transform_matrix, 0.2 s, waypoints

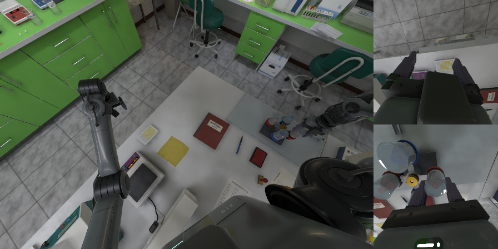R 73 -683 151, -2 4 -100, -90 -44 0, 47. L 662 146 228, 14 10 -99, 4 -99 -10, 94. Camera 208 -28 815, 31 -18 -93, -50 -86 0
right matrix: 0.435 -0.900 -0.025 0.073 -0.899 -0.435 0.040 -0.683 -0.046 0.005 -0.999 0.151; gripper: 0.047
left matrix: 0.990 0.038 0.138 0.662 0.024 -0.994 0.103 0.146 0.141 -0.098 -0.985 0.228; gripper: 0.094

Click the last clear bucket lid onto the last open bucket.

right matrix: 0.435 -0.900 -0.004 0.073 -0.900 -0.435 0.000 -0.682 -0.002 0.004 -1.000 0.148; gripper: 0.038
left matrix: 0.990 0.038 0.138 0.662 0.024 -0.994 0.103 0.145 0.142 -0.099 -0.985 0.228
